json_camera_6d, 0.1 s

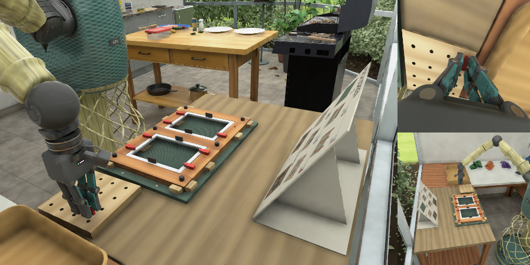R -244 154 630, 5 88 48, -47 45 -76, 13. Base. Camera 493, -5 -88 -48
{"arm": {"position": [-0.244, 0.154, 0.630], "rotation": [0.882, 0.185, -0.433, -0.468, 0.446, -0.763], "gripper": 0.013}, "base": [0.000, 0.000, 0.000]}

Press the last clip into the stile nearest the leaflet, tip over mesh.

{"arm": {"position": [-0.229, 0.136, 0.640], "rotation": [0.936, 0.131, -0.326, -0.349, 0.461, -0.816], "gripper": 0.000}, "base": [0.000, 0.000, 0.000]}
